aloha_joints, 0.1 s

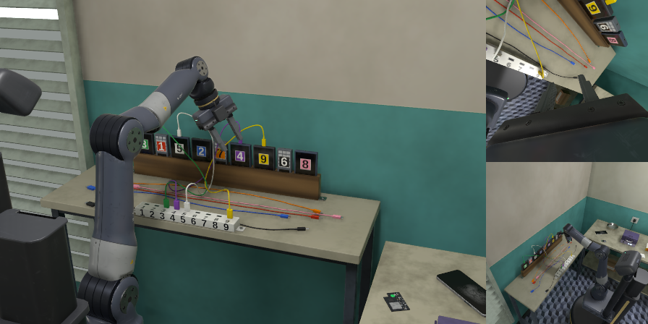R joints 6 19 53 -22 94 -61, 519 -134 1085, 18 -39 -90, 74 -55 39, 46. Torso joints 305. Base. Camera -868 -686 1639, 87 32 -38, 34 -94 -2
[0.111, 0.336, 0.927, -0.381, 1.634, -1.066, 0.41, 0.305, 0.000, 0.000, 0.000]

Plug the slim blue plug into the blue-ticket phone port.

[0.142, 0.395, 0.891, -0.450, 1.629, -1.224, 0.41, 0.305, 0.000, 0.000, 0.000]
